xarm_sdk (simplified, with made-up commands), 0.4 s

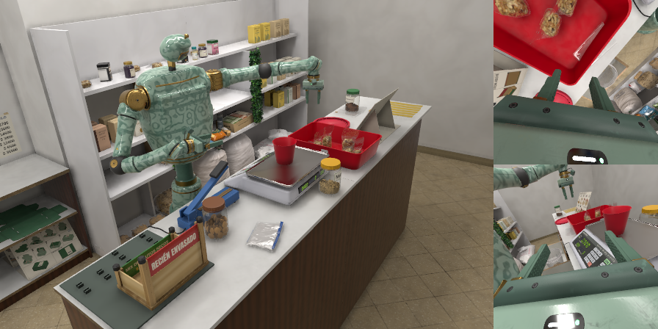R 349 -18 248, 11 99 -5, 99 -11 1, 100. L 383 666 273, 1 0 -100, -87 -49 0, 52. Base. Camera 1744 -1001 942, -69 58 -44, 66 75 -5
right.set_servo_cartesian([349.3, -17.6, 247.7, 167.8, -87.3, 95.9])
right.set_gripper_position(769)
left.set_servo_cartesian([383.3, 665.5, 272.8, -179.7, -0.1, -60.8])
left.set_gripper_position(402)
base.move(0.0, 0.0, 0.0)

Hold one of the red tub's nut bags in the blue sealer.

right.set_servo_cartesian([348.5, -17.4, 247.9, 167.0, -87.3, 96.8])
left.set_servo_cartesian([382.4, 665.8, 272.9, -179.8, 0.0, -60.8])
base.move(18.2, -22.7, -8.5)
